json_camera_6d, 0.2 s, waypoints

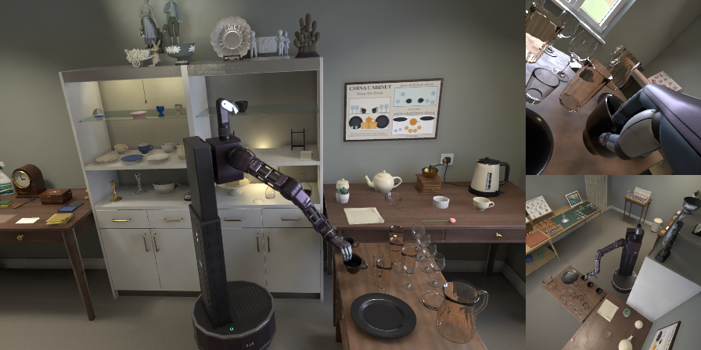R 405 396 1734, 31 95 6, 61 -15 -78, 0, tips 15 34 103, 16 46 105, 4 43 104, -10 42 102, -23 49 91. Base. Camera 1790, -6 -94 -35
{"arm": {"position": [0.405, 0.396, 1.734], "rotation": [0.733, -0.277, 0.621, 0.606, -0.147, -0.782], "gripper": 0.000, "thumb": [0.015, 0.034, 0.103], "index": [0.016, 0.046, 0.105], "middle": [0.004, 0.043, 0.104], "ring": [-0.010, 0.042, 0.102], "little": [-0.023, 0.049, 0.091]}, "base": [0.000, 0.000, 0.000]}

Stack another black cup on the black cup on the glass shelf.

{"arm": {"position": [0.399, 0.333, 1.717], "rotation": [0.711, -0.293, 0.639, 0.625, -0.155, -0.765], "gripper": 0.000, "thumb": [0.015, 0.060, 0.089], "index": [0.017, 0.027, 0.095], "middle": [0.004, 0.037, 0.101], "ring": [-0.009, 0.038, 0.100], "little": [-0.023, 0.049, 0.091]}, "base": [0.000, 0.000, 0.000]}
